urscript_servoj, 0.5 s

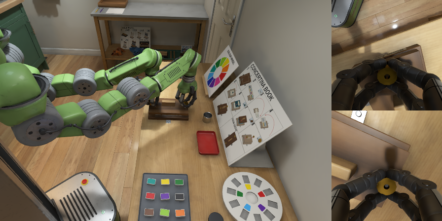R joints 0 58 28 18 46 -128 64, 705 -195 858, 1 0 -100, 95 -30 1, 0, tips 19 -9 144, 18 7 146, -18 7 146, -18 -6 145. L joints -29 35 47 32 62 -150 -62, 576 -79 857, 0 0 -100, 89 45 0, 1, tips 19 9 146, 18 -8 147, -18 -7 146, -18 7 147. Torso joints 561. Base. Camera 92 -711 1539, 50 54 -68, 75 -66 3
servoj([-0.0055, 1.0057, 0.4863, 0.3075, 0.8021, -2.2406, 1.1140]) # right
rq_move(255) # right
set_thumb([0.019, -0.009, 0.144]) # right
set_index([0.018, 0.007, 0.146]) # right
set_middle([-0.018, 0.007, 0.146]) # right
set_ring([-0.018, -0.006, 0.145]) # right
servoj([-0.5120, 0.6163, 0.8116, 0.5584, 1.0810, -2.6223, -1.0765]) # left
rq_move(252) # left
set_thumb([0.019, 0.009, 0.146]) # left
set_index([0.018, -0.008, 0.147]) # left
set_middle([-0.018, -0.007, 0.146]) # left
set_ring([-0.018, 0.007, 0.147]) # left
set_torso([0.561])
set_base([0.000, 0.000, 0.0000])

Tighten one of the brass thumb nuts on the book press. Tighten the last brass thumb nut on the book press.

servoj([-0.0057, 0.9802, 0.5187, 0.2920, 0.7905, -2.2277, 2.2367]) # right
set_thumb([0.019, -0.005, 0.143]) # right
set_index([0.018, -0.006, 0.140]) # right
set_middle([-0.018, -0.006, 0.140]) # right
set_ring([-0.018, 0.003, 0.141]) # right
servoj([-0.5133, 0.6089, 0.7845, 0.5947, 1.0729, -2.6181, -2.1927]) # left
rq_move(255) # left
set_thumb([0.019, 0.002, 0.143]) # left
set_index([0.018, 0.006, 0.140]) # left
set_middle([-0.018, 0.005, 0.141]) # left
set_ring([-0.018, -0.008, 0.141]) # left
set_torso([0.567])
set_base([0.000, 0.000, 0.0004])
